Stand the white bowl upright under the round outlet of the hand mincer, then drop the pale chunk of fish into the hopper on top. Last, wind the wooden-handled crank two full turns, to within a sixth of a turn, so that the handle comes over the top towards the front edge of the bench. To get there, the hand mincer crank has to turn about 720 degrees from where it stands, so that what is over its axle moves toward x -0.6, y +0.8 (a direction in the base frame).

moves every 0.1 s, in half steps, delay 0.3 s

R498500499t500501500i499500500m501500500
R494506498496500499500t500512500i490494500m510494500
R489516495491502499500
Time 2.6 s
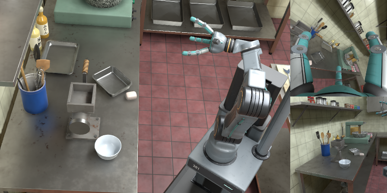C547 R569743572405507531527466590142t500418647i571541647m429541647e615734475

R481532489482504498500t500510499i491495499m509495499
R471548485473506494500t500507499i491495499m509495499
R463564480464508492500t500506500i490495500m510495500
R457574478458510491500t500505500i490494500m510494500
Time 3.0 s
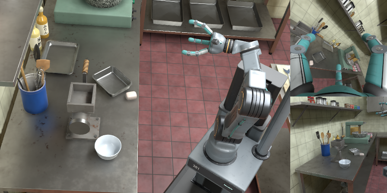C547 R568745571405508532528469591125t500429647i561535647m439535647e616734474

R454580476455510491500t500506500i489494500m511494500
R454578476455512491500t500507500i490494500m510494500
R454580476455512491500t500508500i490494500m510494500
R455580474454512490500t500508500i490494500m510494500
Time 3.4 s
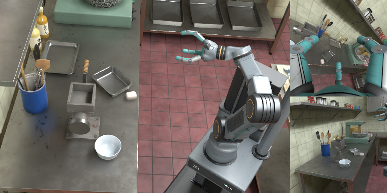C547 R561758567408521533532491594101t500437647i549528647m451528647e627737469

R453580473454510490500t500509500i490494500m510494500
R453580473454510490500t500509500i496497500m504497500
R456580472455512491500t500510500i496498500m504498500
R456578472455512491500t500511500i498499500m502499500
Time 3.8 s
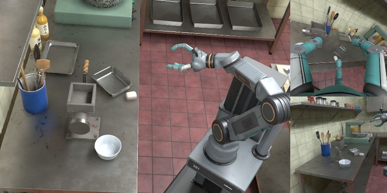C547 R553773563412535531538516591075t500448647i537521647m463521647e642736474

R456576472456514490500t500506499i490494498m510494498
R456576472455514488500t500504500i499499500m501499500
R457574471456514490500t500507499i492495498m508495498
R460574470456516490500t500502501i504502501m496502501
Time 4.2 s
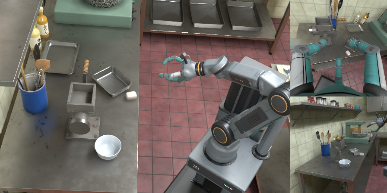C547 R546787558416547526546537581060t500460646i532519646m468519646e648733486

R461572468456516490500
R462572467456516487500i505503501m495503501
R460572466456514487500t500499500
R462572464456514487500
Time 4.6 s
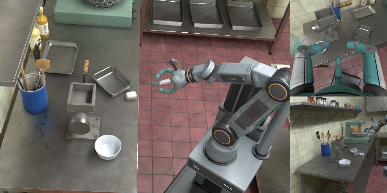C547 R539799553421558520554551566053t500463646i529517646m471517646e646730495

R463572462456516490500
R465572462456516490500
R465574462457516488500
R465574462457518488500
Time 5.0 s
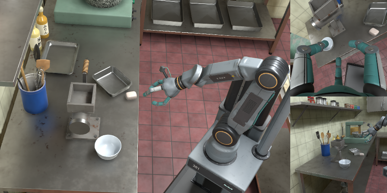C547 R533812547427568511564562545060t500462647i533519647m467519647e637727506

R465572459459520486500
R466572457459520486500
R467572456461520486500
R467574456461520486500
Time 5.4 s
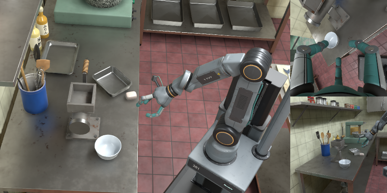C547 R526827539434575498573566518060t500462647i533519647m467519647e619725516

R468572454461522486500
R470572455459522486500
R471572454460522487500
R473570455461520486500
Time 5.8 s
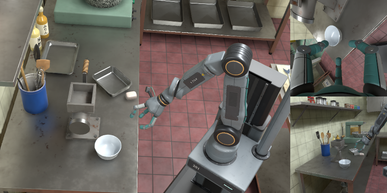C547 R521840531440579488580560493060t500462647i533519647m467519647e602728522

R476564457465518488500
R480552465471514490500
R485538473478512493500
R490524483486508495500
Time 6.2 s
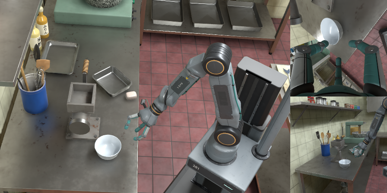C547 R516853523444580477582549470060t500462647i533519647m467519647e586733526

R494512491492504497500
R498504496
hold
hold
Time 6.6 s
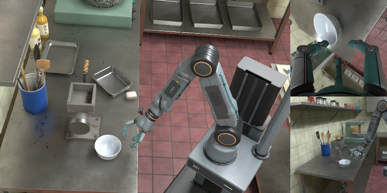C547 R514858519446579471582542460060t500462647i533519647m467519647e578737528

R500502500t500501500i499500500m501500500
R493510495497498501500t500505500i496498500m504498500
R485520490493496500500
R474534482489492498500t500505500i496497500m504497500
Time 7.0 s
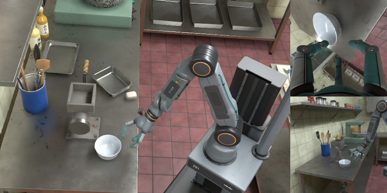C547 R514858519446579471582541460060t500462647i533519647m467519647e578737528

R464544478488490499500t500505500i496497500m504497500
R461548476491492499500t500505500i496498500m504498500
R463546477493496500500t500505500i496498500m504498500
R467542477t500505500i496498500m504498500
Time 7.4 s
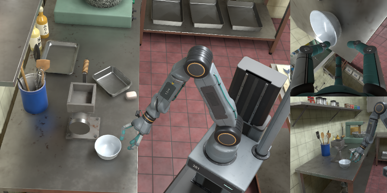C547 R510864516448578465584539461049t500468647i528516647m472516647e570742530

R472540481t500505500i496498500m504498500
R477530484t500505500i496498500m504498500
R485520490t500505500i496498500m504498500
R490508493t500505500i496498500m504497500
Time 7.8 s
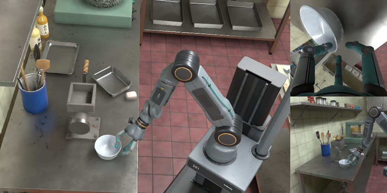C547 R504872512449577461584537462037t500475647i524514647m476514647e560749530

R496502499t500505500i496497500m504497500
R497500501t500505500i496497500m504497500
Rt500505500i496497500m505498500
R497498501t500505500i495498500m505498500
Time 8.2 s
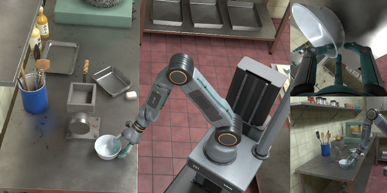C547 R501874511448577461584537462026t500481647i519511647m481511647e557751530

R497498501t500505500i495498500m505498500
Rt500505500i495497500m505497500
Rt500505500i495497500m505497500
Rt500501500i500499500m505497500
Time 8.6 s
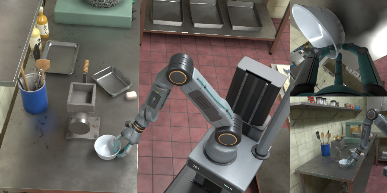C547 R501874511448577461584537461015t500487647i515509647m486508647e557752530

Rt500500499m505497500
Rm505497500
Rt500508497i491495496m506496496
Rt500518492i480488488m516490488
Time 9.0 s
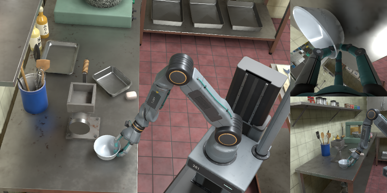C547 R501874511448577461584537461009t500488647i513508647m491506647e557752530

R500496500t500525485i472484479m524485478
R500486500t500525484i476483480m525483477
R500474500i476483479m525482477
R500462500m526483477
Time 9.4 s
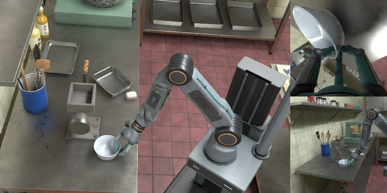C547 R501874511448577461584537461001t500491647i506506645m495505646e557752530

R500454500
R500458500
R501468498
hold
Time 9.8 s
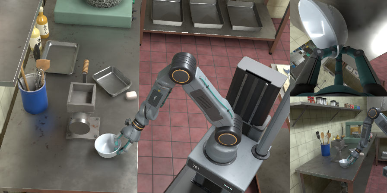C547 R501870511449577461584537461000t500491646i504507644m494504646e559749529

hold
hold
hold
R486496495502500504500
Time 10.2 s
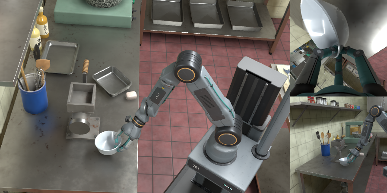C547 R501866511449577461584537461000t500491646i503508644m494504646e564745528

R471496490504500505500
R445496482507502507500
R426500474510504510500
R406508467512506511500
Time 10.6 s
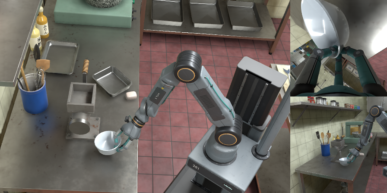C547 R499865511448576462584539462000t500491646i503508644m494504646e563746527

R397518463512506511500
R399524467510504510500
R411526471507504507500
R432526483505504506500
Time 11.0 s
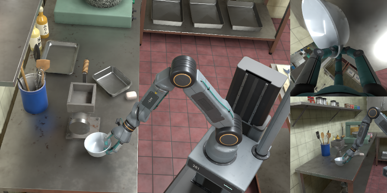C547 R484867506443576468581545462000t500491646i503508644m494504646e557750522

R452526492
R470522501
R482518505
hold
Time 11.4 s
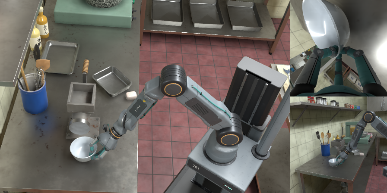C547 R470872502440575472579549462000t500491646i503508644m494504646e549758518

hold
hold
hold
R500498500
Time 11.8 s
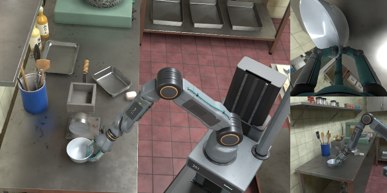C547 R468875503440575472578549462000t500491646i503507644m494504646e547760518

Rt500518489i483486486m521488483
R502498501t500506497i494495496m508495495
R504498501t500499500i501500500m499500500
R506494502t500497500i503501500m498502500
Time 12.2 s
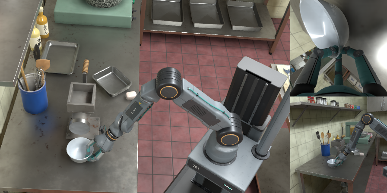C547 R468875503439575473578550462000t500491646i503507644m494504646e547761518

R506490502t500496500i504502500m496502500
R511482502t500484499i516506501m486508500
R518476505t500474499i530513502m476514500
R525470505t500465499i536516502m469518500
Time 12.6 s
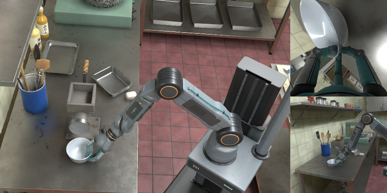C547 R468874503439575473578550462007t500487647i506509644m491505646e547760518

R530464506t500475500i526512501m476514500
R539458510502500501500
R551456521504498501500i505502500
R566468545506498502500
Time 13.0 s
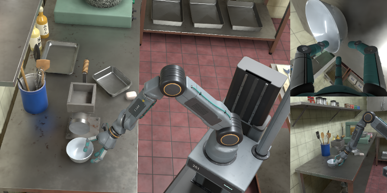C547 R471870504439575473578550462066t500457646i535522647m466520647e550757519

R574484572511500502500
R579496593512500503500
R579502605514500505500
R576502608515500506500
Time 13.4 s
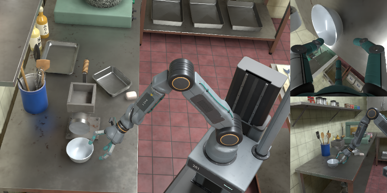C547 R481864509439575474578551464084t500450646i544525647m457525646e557750520

R574504611515500506500
R570502613517500504500
R566504616517500504500
R560502618517502504500
